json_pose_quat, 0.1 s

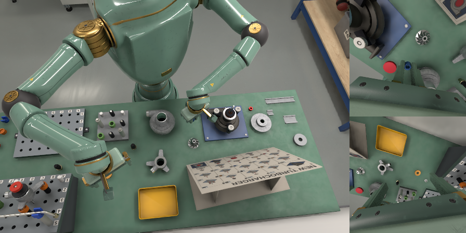R 462 -421 285, 0 0 -100, 0 -100 0, 110. L 405 -35 106, -1 1 -100, 1 -100 -1, 17. Base. Camera 683 -345 1014, -33 25 -91, 58 81 1
{"right": {"position": [0.462, -0.421, 0.285], "rotation": [0.002, -1.000, 0.002, -0.001], "gripper": 0.110}, "left": {"position": [0.405, -0.035, 0.106], "rotation": [0.003, -1.000, -0.007, 0.007], "gripper": 0.017}, "base": [0.000, 0.000, 0.000]}

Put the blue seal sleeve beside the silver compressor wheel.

{"left": {"position": [0.403, -0.036, 0.052], "rotation": [0.000, -1.000, -0.006, 0.004], "gripper": 0.007}}
